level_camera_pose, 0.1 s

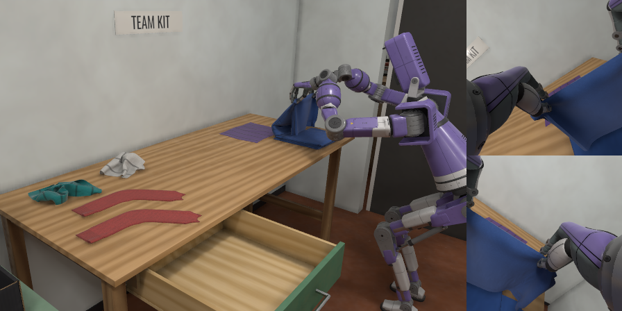R 449 461 2250, -32 92 23, -75 -39 53, 3, tips 15 32 125, 22 51 126, 2 50 127, -13 47 122. L 337 462 2097, -32 92 23, 75 39 -53, 3, tips 15 -32 125, 22 -51 126, 2 -50 127, -13 -48 122. Base. Camera 1491, 1 35 94, 100 -3 0
R612615813468592523425461553003t500500500i500500500m500500500r500500500 L584615774468592523575539447003t500500500i500500500m500500500r500500500 B500500500

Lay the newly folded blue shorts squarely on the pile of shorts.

R616620810467591524426459553000t505539482i496477489m504487493 L588620772466591523574541447000t504461482i497522490m503512493r500501500
